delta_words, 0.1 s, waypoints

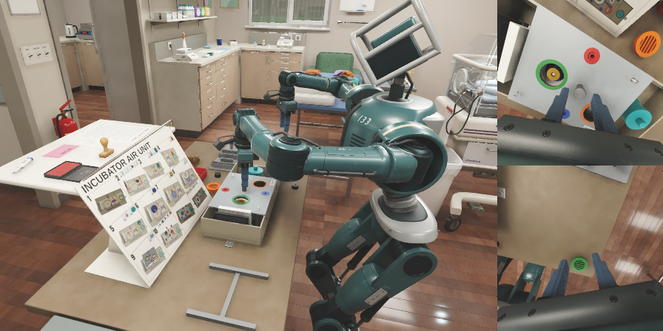R 166 474 1330, 0 100 0, -26 0 96, 39. L -4 512 912, 0 100 0, -5 0 100, 39. Base. Camera 630, 1 45 89, 100 -2 0

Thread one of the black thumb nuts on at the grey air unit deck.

R right 0 tipaway 0 L right 12 up 16 away 9 ccw 13 B500500500
